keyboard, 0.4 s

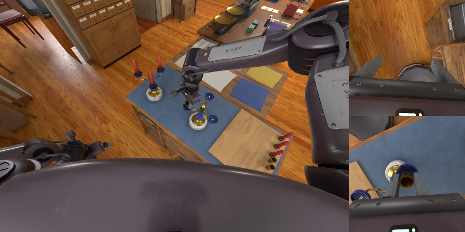R 75 565 386, 0 100 0, -56 0 83, 30. L -375 621 144, -16 95 26, 86 0 51, 110. Base. Camera 1542, 0 88 48, 100 0 0

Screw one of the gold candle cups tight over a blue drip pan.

R> e48 x8
